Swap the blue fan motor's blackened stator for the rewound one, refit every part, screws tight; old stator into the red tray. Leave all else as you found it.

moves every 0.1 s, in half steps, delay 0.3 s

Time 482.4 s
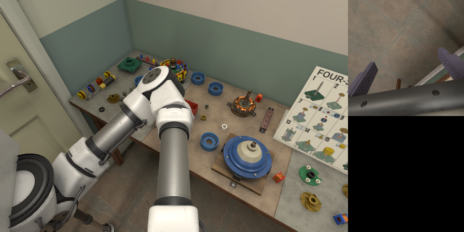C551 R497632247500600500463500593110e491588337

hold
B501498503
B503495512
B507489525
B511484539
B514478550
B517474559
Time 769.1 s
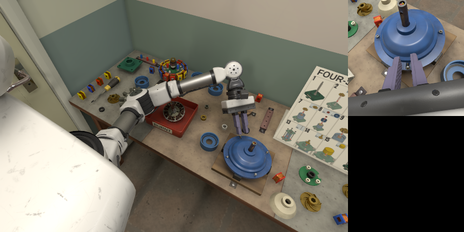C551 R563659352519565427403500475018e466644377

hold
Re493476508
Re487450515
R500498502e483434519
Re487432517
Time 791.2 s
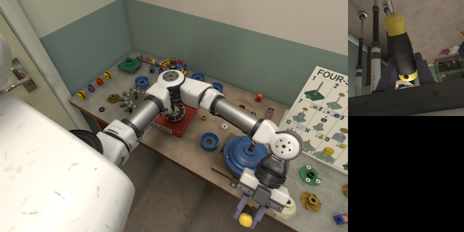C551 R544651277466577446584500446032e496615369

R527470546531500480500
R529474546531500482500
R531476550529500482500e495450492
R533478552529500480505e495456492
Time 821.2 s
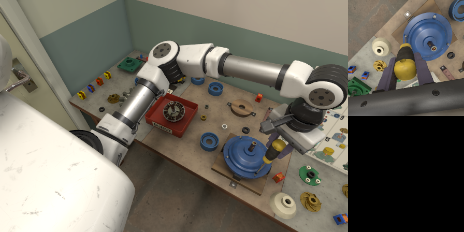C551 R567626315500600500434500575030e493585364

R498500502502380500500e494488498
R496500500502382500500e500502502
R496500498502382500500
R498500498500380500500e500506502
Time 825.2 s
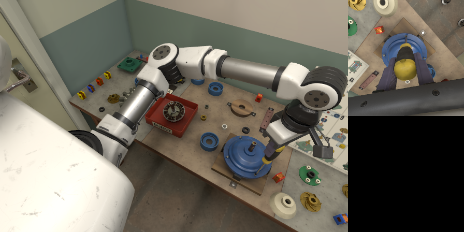C551 R567627315501600500401501488030e494590366

R502508498500618500500e504508500
R502508498500618500500e502500498
R502508498500620502500e504504498
R500508498500620502500e502502500
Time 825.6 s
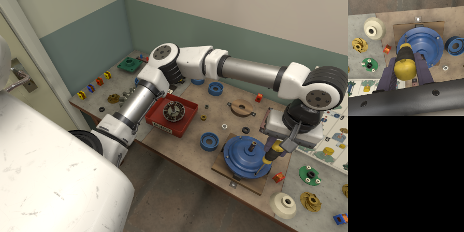C551 R567627315500600500424501565030e494591365

R500508498500612500500e500500500
R500508500498574500500e500500500
R500508500500532500500
hold
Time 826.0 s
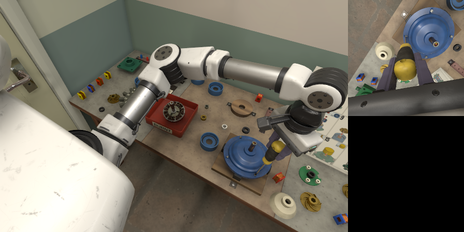C551 R567627314500600500485500599030e495590365

hold
R500504500500496502500
R502502502500488502500
R500496500
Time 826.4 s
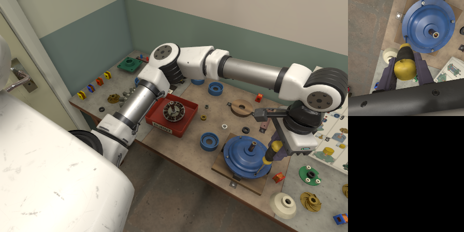C551 R567627314500600500497500600030e494590365

R500492500500488500500
R500492502502454500500
R500494504502410500500
R500498504500388500500
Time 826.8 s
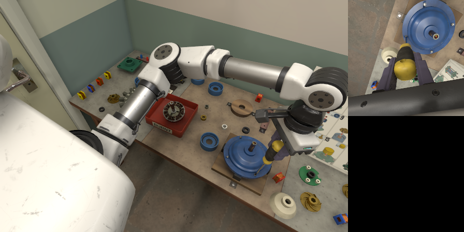C551 R567626314500600500486500599030e495589365

R498498502500384500500
R498500502500382500500
R498498502502382500500e492486497
R496500504502382500500
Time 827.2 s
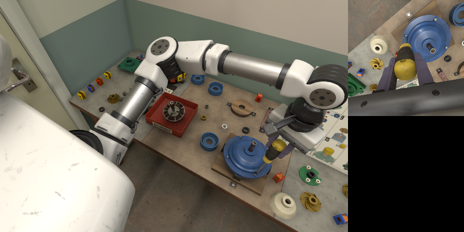C551 R567626315500600500427500568030e492583364

R498500502500382500500e498504504
R496500500500382500500e498502504
R498500498502384500500e502510504
R496500500502384500500e498498500
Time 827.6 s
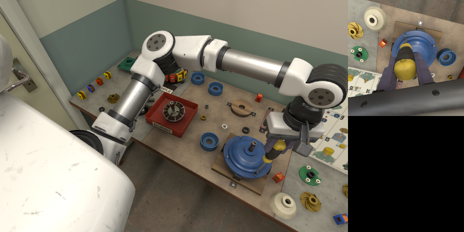C551 R567625316500600499402500480030e490580363

R496500498502382500500e500506502
R496500498500382500500e498498500
R498500496500382500500e502502500
R500498498502382500500e498492498
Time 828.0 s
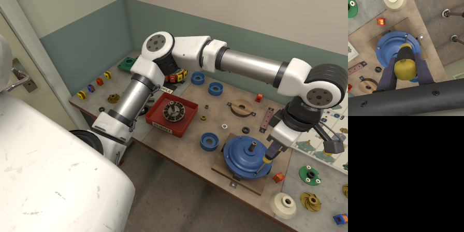C551 R566626315500600500450500414030e490581364

R500500498502382500500e504502498
R500500496500382500500
R500500496500382500500e504504500
R502498498502382500500e504500498
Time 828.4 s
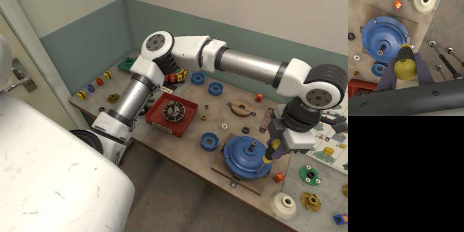C551 R566625315500600500521500402030e490581363

R502502498502382500500e508510501
R502502498500382500500
R502502498500390500500e506508500
R502508498500430500500e508518505
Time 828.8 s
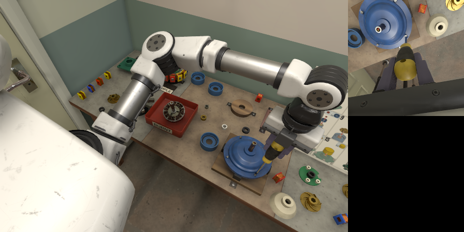C551 R566626314500600500592500460030e491581363

R502516498500472502500e510522505
R500512500
hold
hold
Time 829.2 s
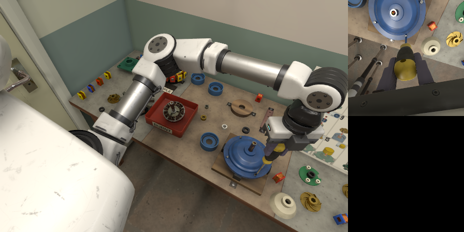C551 R567627314500600500600500501030e492583364

hold
R498508502498540500500
R498508502498580500500
R498508502498600502500
R498508502498602502500
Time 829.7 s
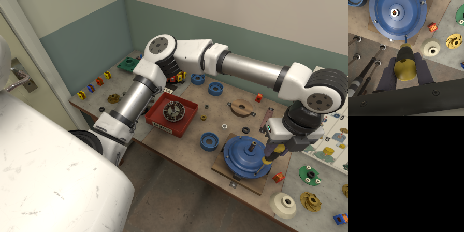C551 R566627314500600500600500500030e492584364

R498508502498602500500
R498508502498596500500
R498508502498564502500e502512504
R500508500500530502500
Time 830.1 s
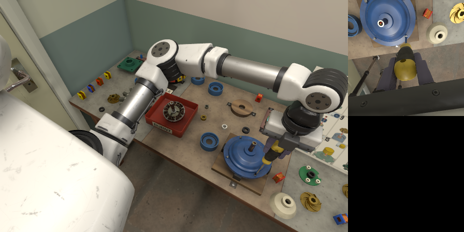C551 R566627314500600500573500431030e493589365

hold
hold
R498504500500496500500
R498500500500486500500
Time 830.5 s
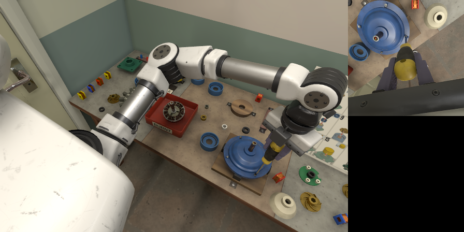C551 R566627314500600500553500415030e494590365

R500494500500488502500
R502486500500492502500
R508474501500478500500
R518468503500460500500
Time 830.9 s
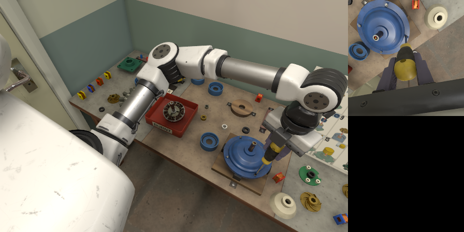C551 R566627314500600500558500418030e494589365

R534478506500450500500
R545492513500450500500
R552500526502448500500
R554502538502448500500
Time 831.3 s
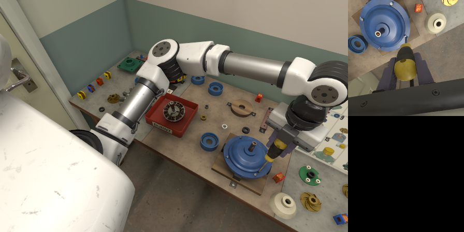C551 R570621315500600500576500435030e495585362

R547502551502448498500
R536502561500450498500
R522500560500450500500
R510500555500448500500
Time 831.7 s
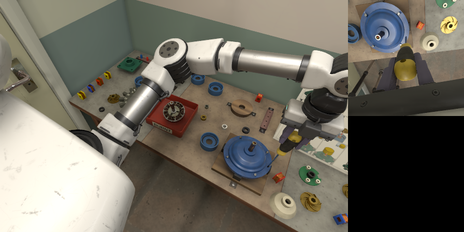C551 R580622322499600500594500467030e500583358

R501502540502448500500
R498504528502452500500
R499504514502470500500
hold
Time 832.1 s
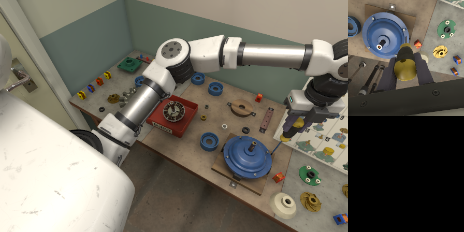C551 R584622332500600499600500499030e499582359

hold
hold
R498506498
R498512498
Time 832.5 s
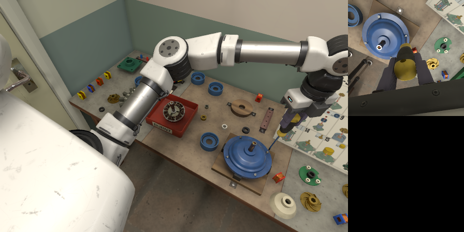C551 R583622335500600500599500517030e498582359

R498514498
R500512500
R500514500
R500516500498508500500
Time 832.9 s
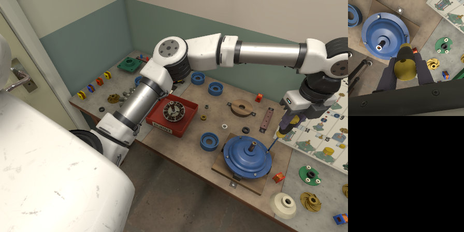C551 R583625334500600500599500517030e498582360

R498512500498546500500
R498510500498590500500
R498510502498616502500e505530508
R498510502498620502500e505532508
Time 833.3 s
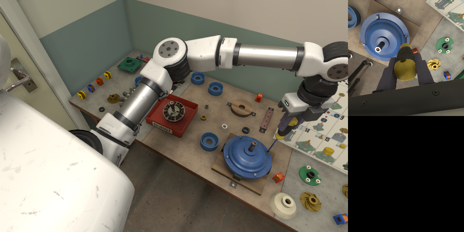C551 R583626334500600500600500496030e497584360

R498510502498620500500
R498510504498620500500
R500510504498622502500
R500510504498622502500
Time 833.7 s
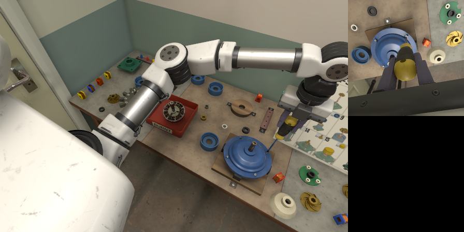C551 R583626335500600500571500430030e498588362

R500510504498622502500e500506502
R500510504498620502500e498500502
R502510504498620502500e502506500
R502510502498620502500
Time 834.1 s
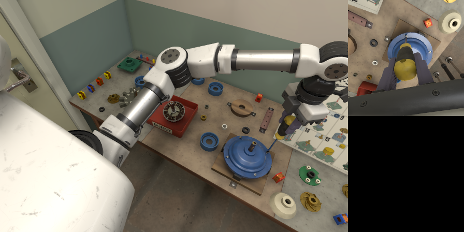C551 R582626335501600500493500400030e499591362

R504510502498622502500e502502498
R504510502498622502500e502496498
R504510500498622502500
R502510500500620502500
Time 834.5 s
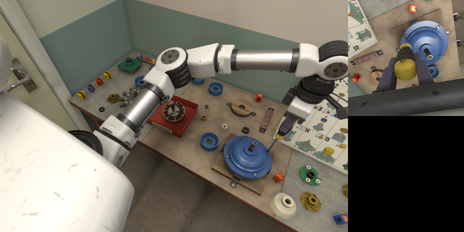C551 R583626336501600500414500449030e499591362

R502510500500620502500e502502498
R502510500498622502500e498494498
R502510498498622502500
R502510498500620502500
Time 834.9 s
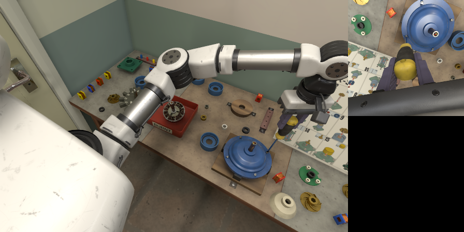C551 R584626336501600500402501521030e500591362

R502510498500620502500
R500510498498614502500
R500510500498574502500
R500510500500530502500
